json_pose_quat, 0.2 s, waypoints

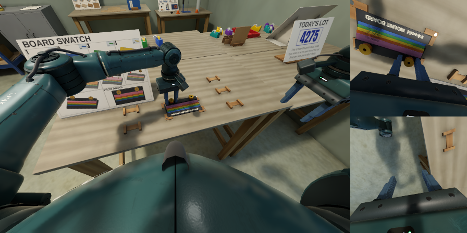R 350 -371 150, 0 0 -100, 98 19 0, 70. L 506 19 33, 0 0 -100, -37 93 0, 34. Base. Head 0 52. Camera 105 0 416, 62 0 -78, 0 -100 0
{"right": {"position": [0.350, -0.371, 0.150], "rotation": [0.002, -0.637, -0.771, -0.002], "gripper": 0.070}, "left": {"position": [0.506, 0.019, 0.033], "rotation": [0.002, 0.189, -0.982, -0.001], "gripper": 0.034}, "base": [0.000, 0.000, 0.000], "head": [0.002, 0.899]}

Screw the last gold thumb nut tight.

{"right": {"position": [0.350, -0.372, 0.151]}, "left": {"position": [0.505, 0.019, 0.033], "rotation": [0.002, 0.421, -0.907, -0.004]}}
